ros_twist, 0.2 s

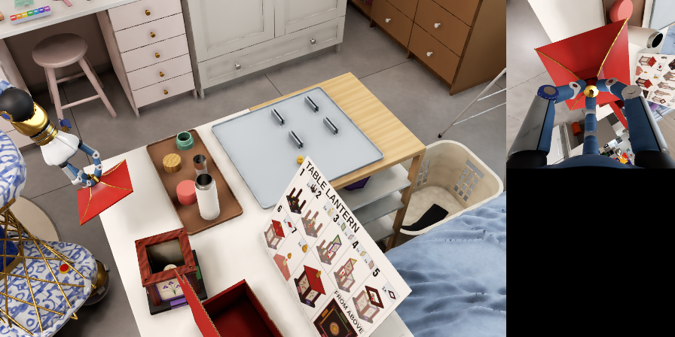R 527 158 263, 38 16 -91, 90 15 41, 17, tips 0 -16 146, 15 9 146, -13 8 145. Base. Camera 1336 -263 1195, -39 53 -75, 84 55 -4

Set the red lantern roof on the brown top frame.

twist: {linear: {x: -0.011, y: 0.019, z: 0.003}, angular: {x: -0.01, y: -0.01, z: 0.00}}
gripper: {position: 0.020}
thumb: {thumb_x: 0.000, thumb_y: 0.000, thumb_z: 0.000}
index: {index_x: 0.000, index_y: 0.000, index_z: 0.000}
middle: {middle_x: 0.000, middle_y: 0.000, middle_z: 0.000}
cmd_vel: {linear: {x: 0.187, y: -0.091}, angular: {z: 0.01}}
